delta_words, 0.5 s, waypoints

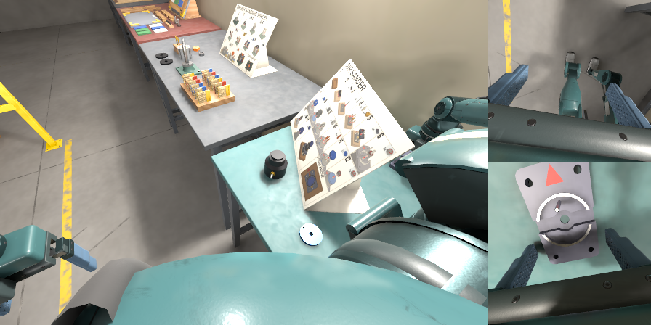R 546 502 444, 1 100 -2, 53 -2 -85, 95. L -318 373 71, 0 100 -1, 87 0 50, 110. Base. Head -30 48. Camera 526, 0 74 67, 100 0 0

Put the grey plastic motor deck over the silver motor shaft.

R down 9 ccw 1 close 40 L right 0 tipaway 0 B500500500
